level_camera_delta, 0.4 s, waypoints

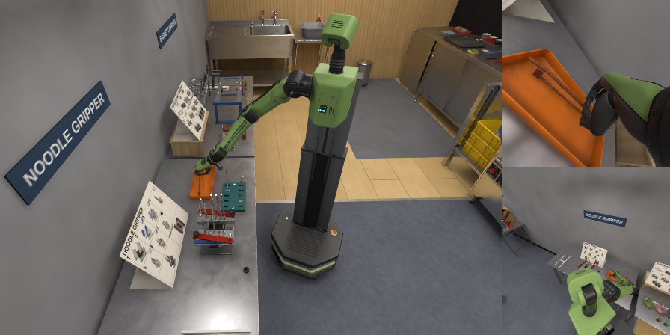R -323 1133 1265, -13 95 28, -98 -9 -16, 0, tips 18 37 106, 20 53 108, 7 45 63, -10 43 57. Base. Camera 1973, -1 65 76, 100 2 0

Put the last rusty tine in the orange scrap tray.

R506507522508501498500t501503499i500497498m500500500r500500500 B500500500
